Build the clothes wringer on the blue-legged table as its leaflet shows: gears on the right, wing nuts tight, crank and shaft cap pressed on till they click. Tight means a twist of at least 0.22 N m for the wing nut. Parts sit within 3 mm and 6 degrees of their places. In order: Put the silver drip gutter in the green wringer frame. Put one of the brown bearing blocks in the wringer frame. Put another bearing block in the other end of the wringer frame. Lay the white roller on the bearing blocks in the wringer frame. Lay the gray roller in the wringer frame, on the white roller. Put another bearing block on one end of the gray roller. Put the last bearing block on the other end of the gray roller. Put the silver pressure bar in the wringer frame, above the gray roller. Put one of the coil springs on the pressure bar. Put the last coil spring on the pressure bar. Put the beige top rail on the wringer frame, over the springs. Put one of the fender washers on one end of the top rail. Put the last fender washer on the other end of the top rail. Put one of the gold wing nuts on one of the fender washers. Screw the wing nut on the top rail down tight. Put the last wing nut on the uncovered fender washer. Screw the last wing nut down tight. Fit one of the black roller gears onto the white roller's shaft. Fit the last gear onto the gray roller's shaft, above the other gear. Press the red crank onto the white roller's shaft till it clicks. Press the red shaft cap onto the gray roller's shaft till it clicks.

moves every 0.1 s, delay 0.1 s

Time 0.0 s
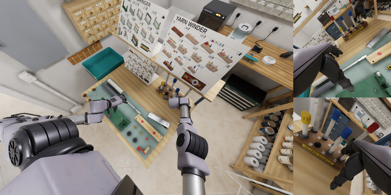C565 R563704334500600500569500573096t515488623i526605624m505606625r484606622l460602603e544606249 L449683317500600500431500427096t515512623i526395624m505394625r484394622l460398603e363606265 E543565

hold
B498500500
B491500500
B482500500
B473500500
B465501500
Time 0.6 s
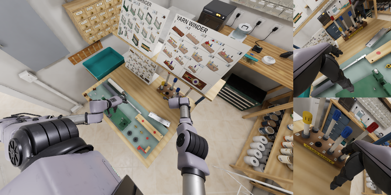C565 R562704333500600500569500573096t515488623i526605624m505606625r484606622l460602603e543606248 L448683316500600500431500427096t515512623i526395624m505394625r484394622l460398603e362606265 E543565

B457501500
B450501500
B443501500
B438501500
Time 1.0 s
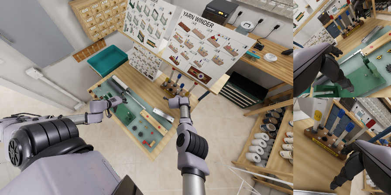C565 R559707329500600500568500573096t515488623i526605624m505606625r484606622l460602603e540609244 L445686311500600500432500427096t515512623i526395624m505394625r484394622l460398603e360609259 E543565

B433501500
B430501500
B428501500
B428501500
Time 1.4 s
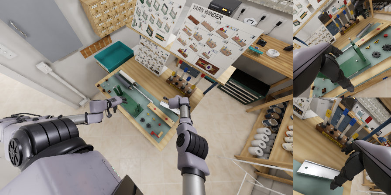C566 R557709327500600500568500573096t515488623i526605624m505606625r484606622l460602603e539610243 L444687310500600500432500427096t515512623i526395624m505394625r484394622l460398603e358610258 E543565

B427501500
B428501500
B431501500
B433501500
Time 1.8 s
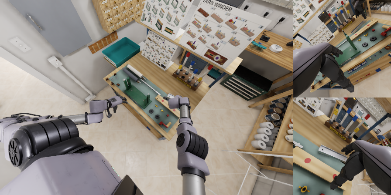C565 R557704330500600500568500573096t515488623i526605624m505606625r484606622l460602603e539606245 L444683312500600500432500427096t515512623i526395624m505394625r484394622l460398603e359606260 E543565

B438501500
B444501500
B450501500
B457500500
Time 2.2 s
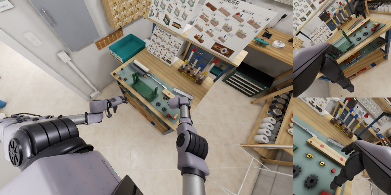C565 R561703331500600500569500572096t515488623i526605624m505606625r484606622l460602603e541604246 L447681314500600500431500428096t515512623i526395624m505394625r484394622l460398603e361604263 E543565

B465500500
B474500500
B482501500
B491500500
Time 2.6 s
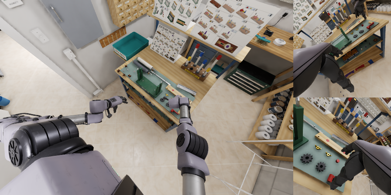C565 R557709326500600500570500572096t515488623i526605624m505606625r484606622l460602603e538611242 L444688310500600500431500428096t515512623i526395624m505394625r484394622l460398603e357611260 E543565

hold
hold
hold
hold
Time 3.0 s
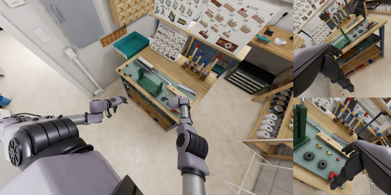C565 R561702334500600500569500572096t515488623i526605624m505606625r484606622l460602603e541604249 L447681317500600500431500428096t515512623i526395624m505394625r484394622l460398603e361604267 E543565

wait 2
R500500501501500500500
R501499503502500499500
R503498505504501499500
R503497508507501499500
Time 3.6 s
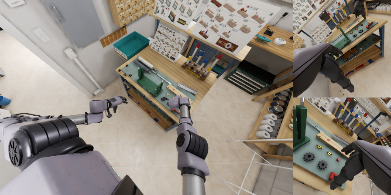C565 R561702334500600501569499572096t515488623i526605624m505606625r484606622l460602603e541604249 L447681317500600500431500428096t515512623i526395624m505394625r484394622l460398603e361604267 E543565

R504496510509501499500
R504495512511500499500
R503493514513499499500
R501492515515499500500
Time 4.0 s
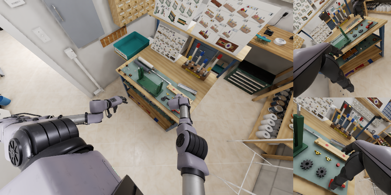C565 R562700339502599513570489571096t515488623i526605624m505606625r484606622l460602603e541605249 L447681317500600500431500428096t515512623i526395624m505394625r484394622l460398603e361604267 E543565

R499490516516498501500
R496490517517496503500
R492489517518493505500
R488489515517491507500
